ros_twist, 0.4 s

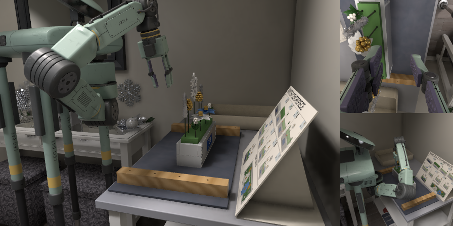R 451 73 291, 10 24 -97, -98 -16 -14, 40. Base. Camera 899 -707 383, -46 86 -22, 88 47 -3

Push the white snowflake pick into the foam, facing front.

twist: {linear: {x: -0.163, y: -0.071, z: -0.018}, angular: {x: 0.11, y: -0.26, z: -0.02}}
gripper: {position: 0.040}
cmd_vel: {linear: {x: 0.000, y: 0.000}, angular: {z: 0.000}}
